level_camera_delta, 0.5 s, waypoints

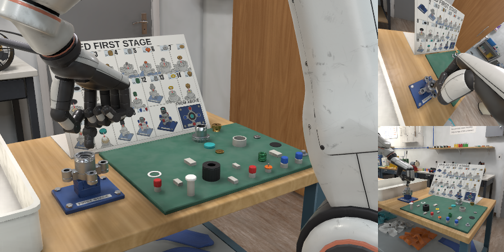R -194 282 743, -1 100 0, 39 0 92, 0, tips 40 70 120, 24 72 178, 8 62 110, -15 57 102, -33 55 97. Base. Camera 406, 0 32 95, 100 0 0

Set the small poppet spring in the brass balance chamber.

R499500500519500498500t490493493i501494498m500500496r500500492l501500488 B500500500
